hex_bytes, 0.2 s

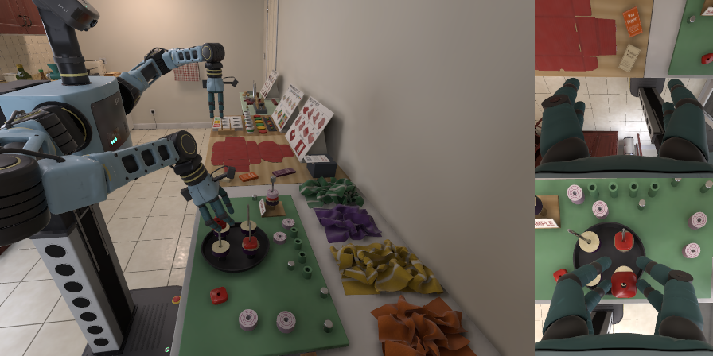R -104 420 542, 42 91 6, 13 0 -99, 32, tips 19 -24 131, 19 24 131, -19 26 131, -19 -26 131. L -204 274 1073, 0 100 0, 14 0 -99, 112, tips 19 66 131, 19 -66 131, -19 -66 131, -19 66 131. Base. Camera 1444, 1 48 88, 100 -2 0

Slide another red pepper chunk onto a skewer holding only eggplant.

79A8098E1800800800B6F80080080080080080080080080080080D800800800800800800800000800800800800800800800800800800800800800800800
